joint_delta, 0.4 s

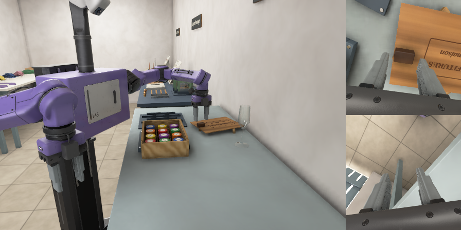R joints 104 101 91 138 -36 -127 97, 320 -360 108, 0 0 -100, 24 97 0, 46. L joints 149 87 33 118 -52 -110 23, 412 394 57, 0 0 -100, 67 74 0, 51. Torso joints 694. Base. Camera 773 -690 434, -42 86 -30, 90 43 -1

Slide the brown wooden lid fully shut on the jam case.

L470493479497453562471500 B500500500
